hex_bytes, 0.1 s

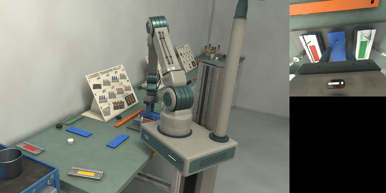R 74 634 1514, 0 100 -1, 46 0 89, 47. Base. Camera 691, 2 33 94, 100 -7 0

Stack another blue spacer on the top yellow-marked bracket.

8008008008008008007B8800800800
